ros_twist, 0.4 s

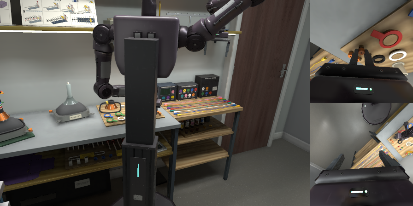R 286 -363 505, 0 0 -100, 19 98 0, 110. L 418 1 40, 34 -6 -94, 18 98 0, 18. Base. Camera -996 -175 661, 93 11 -36, 13 -99 3

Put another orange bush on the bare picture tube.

right_twist: {linear: {x: 0.000, y: 0.000, z: 0.000}, angular: {x: 0.00, y: 0.00, z: 0.00}}
right_gripper: {position: 0.110}
left_twist: {linear: {x: -0.027, y: 0.057, z: 0.084}, angular: {x: 0.00, y: 0.00, z: 0.10}}
left_gripper: {position: 0.000}
cmd_vel: {linear: {x: 0.000, y: 0.000}, angular: {z: 0.000}}
